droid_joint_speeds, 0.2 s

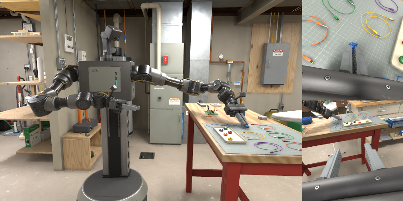R joints 65 5 -85 108 -10 -25 -119, 423 246 951, 17 97 -17, 98 -15 14, 50. L joints -44 66 59 83 -47 -5 -106, 400 813 874, 76 24 -60, 33 -94 5, 5. Torso joints 637. Camera 1358 374 1144, -99 -5 -16, -5 100 0

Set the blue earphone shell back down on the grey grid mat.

[0.00, 0.00, 0.00, 0.00, 0.00, 0.00, 0.00, 0.55, 0.01, 0.00, -0.03, -0.03, 0.03, 0.02, -0.02, 1.00, 0.000]
